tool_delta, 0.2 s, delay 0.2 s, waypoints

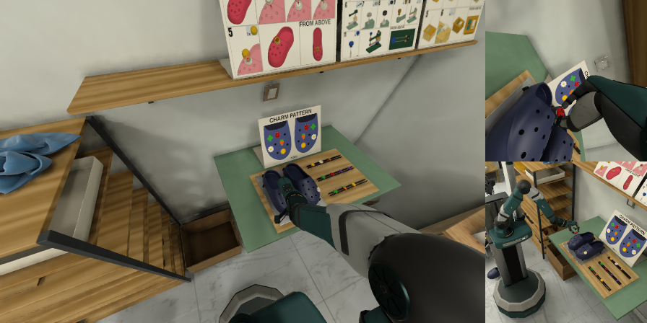R 193 640 377, 27 87 42, -31 -33 89, 11, tips 15 28 125, 15 64 125, 7 44 72. Base. Head 70 50. Camera 1618, 0 77 64, 100 0 0

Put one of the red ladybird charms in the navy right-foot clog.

R499500501500500500489t500504500i500497500m500500500 B493500500
